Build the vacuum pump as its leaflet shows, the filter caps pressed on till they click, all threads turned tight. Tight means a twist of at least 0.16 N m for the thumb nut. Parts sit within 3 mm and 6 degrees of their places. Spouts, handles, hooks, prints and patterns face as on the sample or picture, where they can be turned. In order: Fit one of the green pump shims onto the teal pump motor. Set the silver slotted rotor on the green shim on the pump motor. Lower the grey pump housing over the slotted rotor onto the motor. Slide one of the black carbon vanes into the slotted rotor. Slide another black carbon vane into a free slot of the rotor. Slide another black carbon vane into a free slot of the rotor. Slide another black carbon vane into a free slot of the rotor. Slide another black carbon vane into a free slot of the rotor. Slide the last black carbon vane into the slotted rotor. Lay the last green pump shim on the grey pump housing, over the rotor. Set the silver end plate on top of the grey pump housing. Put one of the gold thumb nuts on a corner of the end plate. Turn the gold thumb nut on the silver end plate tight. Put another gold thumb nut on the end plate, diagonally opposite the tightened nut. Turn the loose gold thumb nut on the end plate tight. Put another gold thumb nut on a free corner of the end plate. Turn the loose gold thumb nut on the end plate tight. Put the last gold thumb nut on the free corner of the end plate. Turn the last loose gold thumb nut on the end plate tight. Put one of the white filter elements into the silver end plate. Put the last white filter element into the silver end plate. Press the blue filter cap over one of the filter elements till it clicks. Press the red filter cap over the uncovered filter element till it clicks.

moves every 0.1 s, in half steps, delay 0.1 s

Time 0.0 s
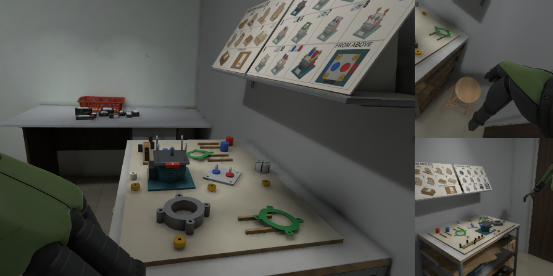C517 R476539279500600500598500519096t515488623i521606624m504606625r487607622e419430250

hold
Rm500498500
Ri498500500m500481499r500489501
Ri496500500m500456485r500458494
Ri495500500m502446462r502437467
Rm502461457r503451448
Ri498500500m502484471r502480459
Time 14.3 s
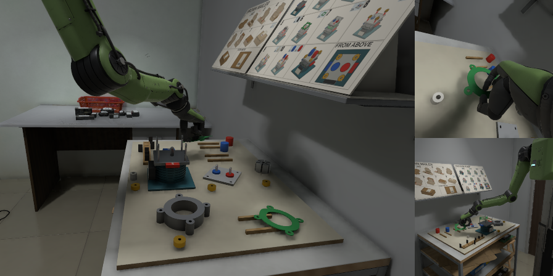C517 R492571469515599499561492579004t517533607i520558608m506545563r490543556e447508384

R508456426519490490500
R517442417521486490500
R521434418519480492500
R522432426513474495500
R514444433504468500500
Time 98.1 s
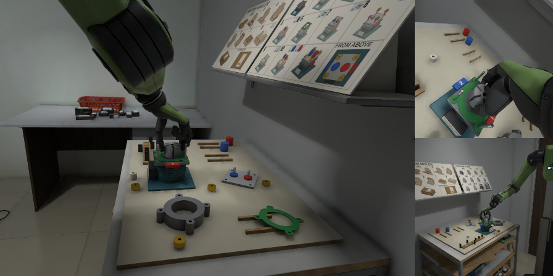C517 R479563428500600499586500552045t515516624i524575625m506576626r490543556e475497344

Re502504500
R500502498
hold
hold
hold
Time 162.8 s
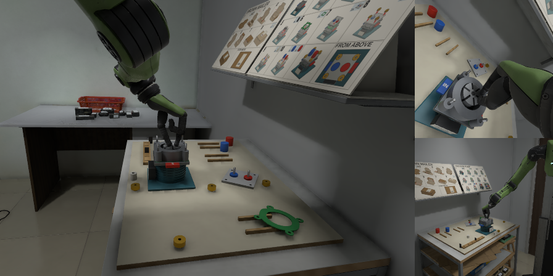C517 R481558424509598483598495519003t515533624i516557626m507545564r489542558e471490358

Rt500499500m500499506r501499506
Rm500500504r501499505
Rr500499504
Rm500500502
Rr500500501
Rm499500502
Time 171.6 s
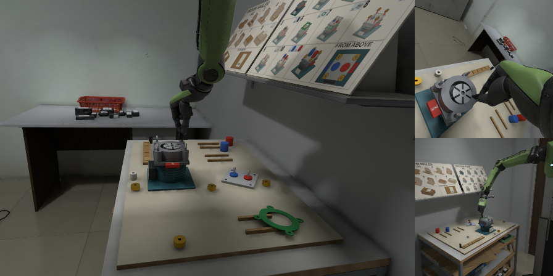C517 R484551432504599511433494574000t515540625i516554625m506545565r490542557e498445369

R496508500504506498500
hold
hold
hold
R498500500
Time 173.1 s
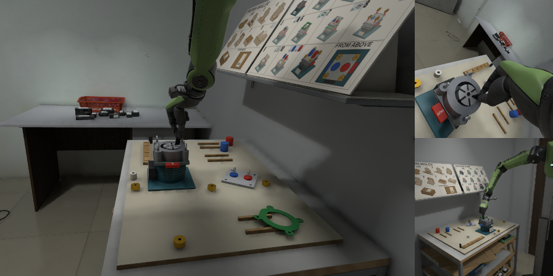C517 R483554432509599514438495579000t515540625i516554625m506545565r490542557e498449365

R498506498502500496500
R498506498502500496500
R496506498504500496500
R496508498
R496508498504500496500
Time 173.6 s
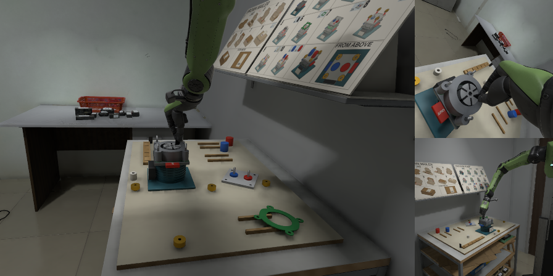C517 R483556431512598516438494579000t515540625i516554625m506545565r490542557e497452362

R498506498
R498506498502500496500
R498504498504500496500
R498502498
hold
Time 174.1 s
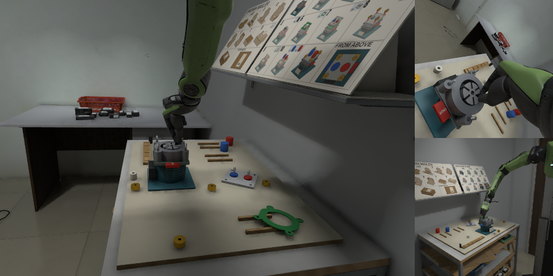C517 R483558430515597520438493578000t515540625i516554625m506545565r490542557e496455359

hold
hold
hold
Rt502506498i501495498
R498500500t500502499i500498499
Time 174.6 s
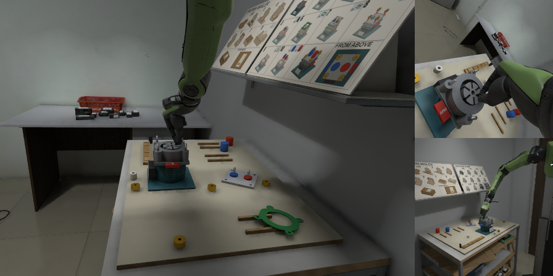C517 R483558431514597520438493578000t515540625i516554625m506545565r490542557e496455359

Rt500499500i500501500
Rt500498500i500502500
Rt500497500i500503500
Rt500496500i499504500
Rt500494500i499505500m500499503r500499504
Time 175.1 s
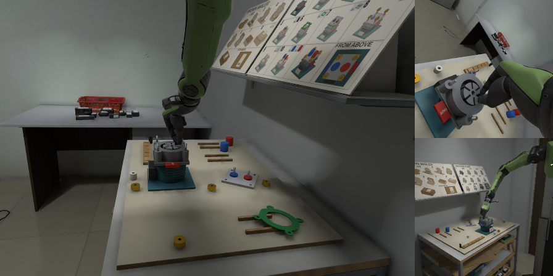C517 R482558431515597520438493578000t515536625i516558625m506545565r490542557e496455359

Rm500499505r500499505
Rm500501504r500499506
Rm500501504r500499505
Rm500500502
Rm500500502
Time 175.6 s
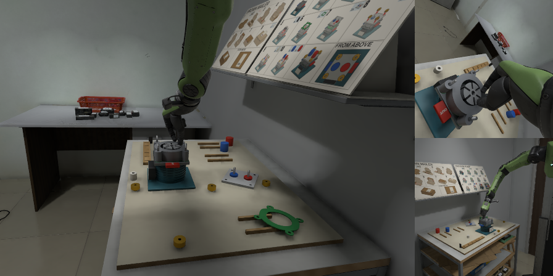C517 R482558431515597520438493578006t515532625i515562625m506544572r490540566e496455359

Rm500500502
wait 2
R502488502494494501500m500499501
R500476504488490503500
R494474513487498505500m500499501
R488480521490510501500
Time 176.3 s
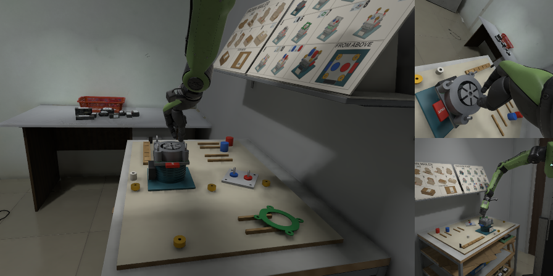C517 R482554432512598514436497577006t515532625i515562625m506543574r490540566e498448366

R478486520495518493500
R470490513499520488500
R473494507503516488500
R480498502505512491500
R488502501505506494500
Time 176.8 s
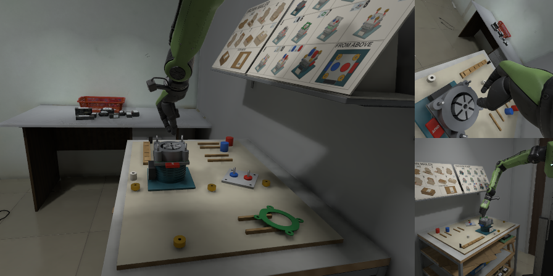C517 R476552435522597511448502585006t515532625i515562625m506543574r490540566e498448367

R496502502502502498500
hold
hold
hold
hold
B503500500
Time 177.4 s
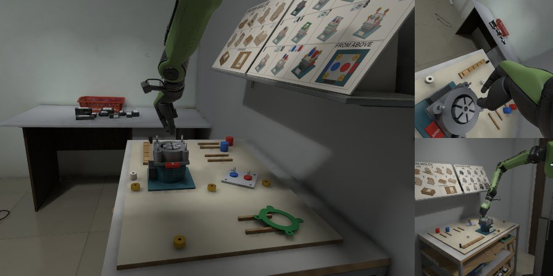C517 R476552435523597511449502586006t515532625i515562625m506543574r490540566e498449366

B511500499
B523500498
B536500497
B546500497
R497502508 B554500496
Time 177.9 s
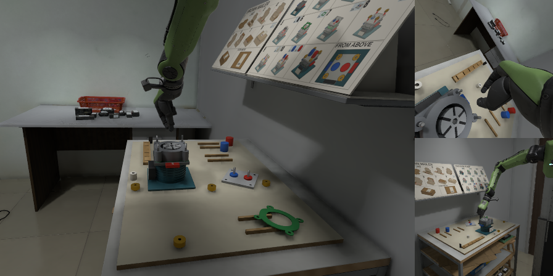C517 R473552448523597512449502586006t515532625i515562625m506543574r490540566e494449379

B559500496
B563500495
B564500495
B562500495
B558500496
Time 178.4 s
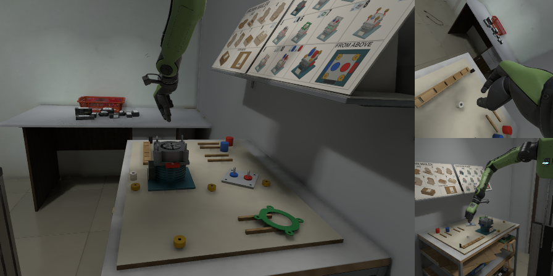C517 R467552480523597511451502587006t515532625i515562625m506543574r490540566e487449411

B552500496
B543500497
B532500498
B521500498
B509500500
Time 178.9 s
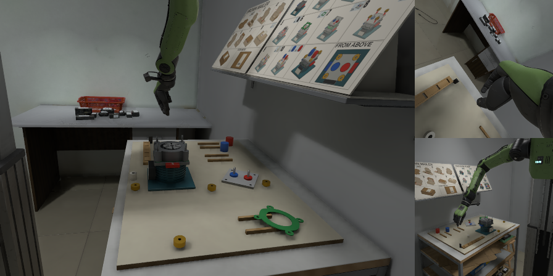C517 R463552501523597510452502588006t515532625i515562625m506543574r490540566e483449430

B501500506
B499500515
B500500518
hold
hold
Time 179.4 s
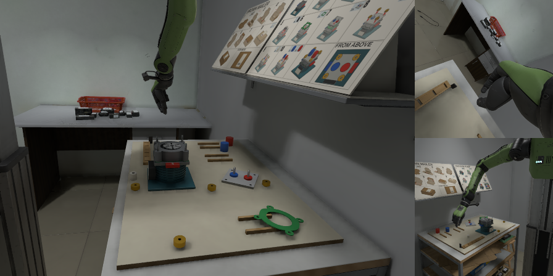C517 R459552504523597511449502586006t515532625i515562625m506543574r490540566e481449435

hold
hold
hold
hold
hold
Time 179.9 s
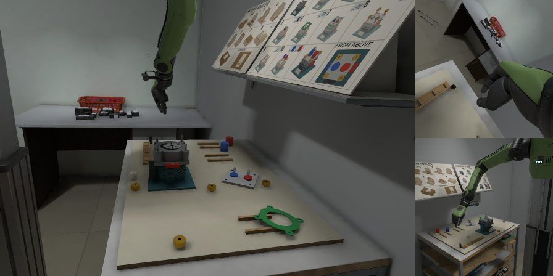C517 R460552504523597511449502586006t515532625i515562625m506543574r490540566e481449435

R492512497506504497500
R487526490513508495500
R477542487515512492500
R468556494513514489500
R457570507510514487500
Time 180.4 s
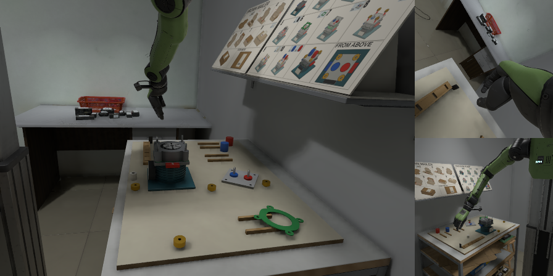C517 R455561502530594518456496590006t515532625i515562625m506543574r490540566e473470419

R454576519504514486500
R457566521499510490500
R468548518497506494500
R485524508
hold
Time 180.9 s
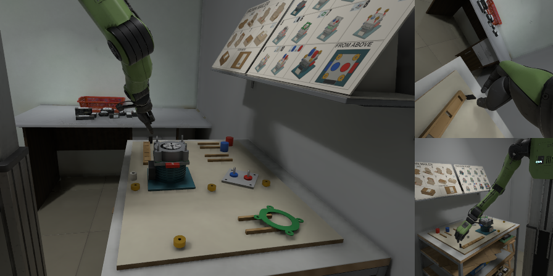C517 R446575507538591515463500593006t515532625i515562625m506543574r490540566e453494416

R500500498500500500500
hold
R498502500
R500520496500502500500
R503536494498502502500
